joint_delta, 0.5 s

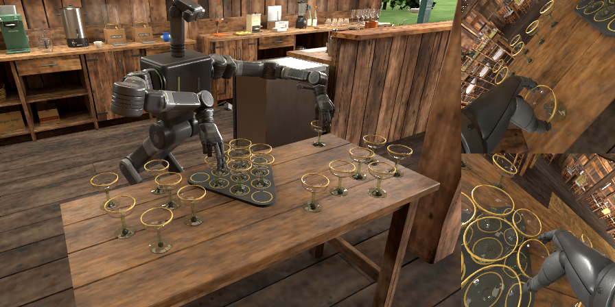R joints 107 44 -110 135 -126 95 -60, 407 -181 858, -1 -2 -100, 89 -46 0, 96, tips 15 -12 123, 24 106 124, 6 105 126, -10 41 60, -22 40 53. L joints 66 70 -59 83 100 -59 -34, 532 421 842, 0 0 -100, -79 62 0, 78, tips 15 -3 125, 24 -96 125, 6 -96 125, -10 -40 62, -21 -40 56. Torso joints 219. Base. Camera 1184 -998 1423, -59 68 -43, 76 64 -2

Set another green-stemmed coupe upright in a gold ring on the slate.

R549588524503540491421500t500499500i500500500m500501500r500499505l500500506 L531522505567440489637485t502461495i499525500m499521498r500499494l500499496 B500500500
